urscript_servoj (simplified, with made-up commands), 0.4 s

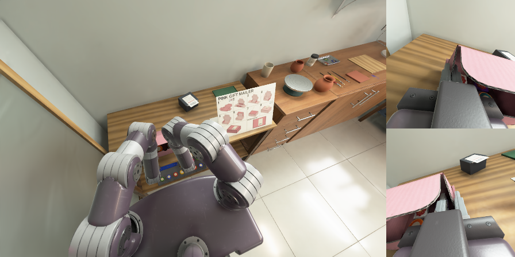R joints -28 56 56 85 30 -91 13, 473 -99 869, 97 -6 -24, -7 -99 -7, 21. L joints -26 76 22 107 28 -100 16, 480 103 869, 98 5 -21, 7 -100 7, 6. Torso joints 771. Base. Head -20 56. Camera 8 -25 1635, 52 -19 -83, -34 -94 0
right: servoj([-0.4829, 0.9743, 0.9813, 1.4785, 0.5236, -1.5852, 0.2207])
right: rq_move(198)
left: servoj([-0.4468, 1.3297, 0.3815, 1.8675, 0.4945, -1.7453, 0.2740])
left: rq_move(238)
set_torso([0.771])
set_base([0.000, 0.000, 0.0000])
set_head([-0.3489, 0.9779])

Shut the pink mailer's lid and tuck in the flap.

right: servoj([-0.0562, 0.7788, 1.0969, 1.7388, -0.2118, -1.7590, -0.0143])
right: rq_move(235)
left: servoj([-0.4390, 1.3223, 0.3793, 1.8755, 0.4783, -1.7214, 0.2774])
left: rq_move(254)
set_base([0.000, 0.000, -0.0003])
set_head([-0.3473, 0.9779])
